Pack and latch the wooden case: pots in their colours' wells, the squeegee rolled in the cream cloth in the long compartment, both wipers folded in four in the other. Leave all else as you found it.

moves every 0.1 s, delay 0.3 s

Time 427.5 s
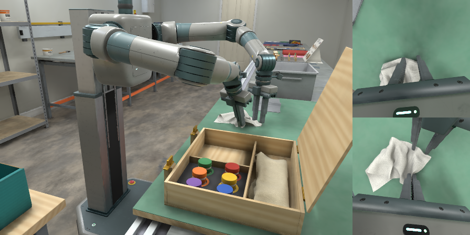C520 R575609524532591525562500422003e514530434 L597612535500600500549500413037e578513612

hold
hold
hold
hold
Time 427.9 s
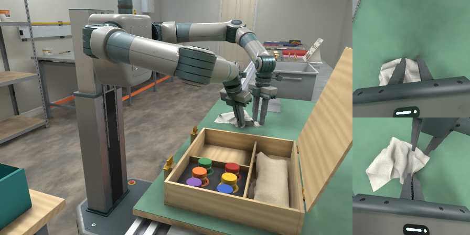C520 R575609524532591525562500422003e514530434 L597612535500600500549500413034e578514612

L500495501
L501487501500500499503
L502477501
L501470501500500499497
L498472500
L497478500
L497486499
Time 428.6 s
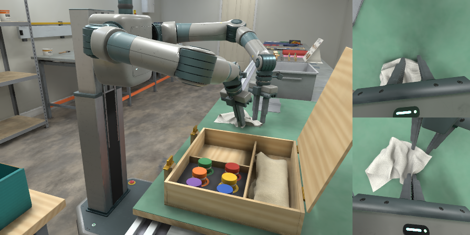C520 R575610524532591526562501422003e514530434 L598608535500600500549500413036e577511613

hold
hold
L499498500500500500503
hold
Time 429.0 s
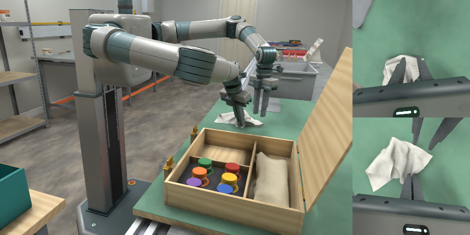C520 R575609524532591525562500422003e514530434 L597602535501600500549500413034e577508614

hold
hold
hold
R499499500501501497500 L495498496500506500500
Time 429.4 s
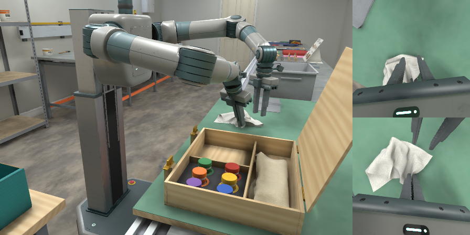C520 R575609524532591525562500422003e514530434 L597601535500600500549500413037e577508614

R500499501503501495500 L492497491500512500500
R500499501504500494500 L489497487500518500500
R500499500505500494500 L488500486500519500500e500503485
R500499500504500495500 L490508489500515500500e500505487
L494516494
L497522498
